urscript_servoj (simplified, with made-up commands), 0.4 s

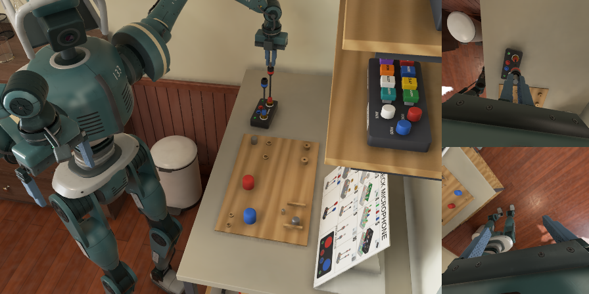R joints -8 131 42 110 -41 98 -138, 321 -265 533, 0 0 -100, 0 -100 0, 110. L joints 20 118 -64 84 -54 57 -111, 208 683 235, 0 1 -100, 96 28 0, 11. Torso joints 498. Base. Camera 931 -518 1152, -46 55 -69, 80 59 -6
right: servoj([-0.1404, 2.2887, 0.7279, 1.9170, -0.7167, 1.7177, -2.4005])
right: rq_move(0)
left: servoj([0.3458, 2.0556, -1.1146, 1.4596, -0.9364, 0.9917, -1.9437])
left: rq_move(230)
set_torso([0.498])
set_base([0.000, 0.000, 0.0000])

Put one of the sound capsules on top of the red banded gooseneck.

right: servoj([-0.1417, 2.2923, 0.7295, 1.9155, -0.7147, 1.7172, -2.3997])
left: servoj([0.3395, 2.0306, -1.1232, 1.4509, -0.9436, 0.9751, -1.9416])
left: rq_move(255)
set_base([0.000, 0.000, -0.0002])
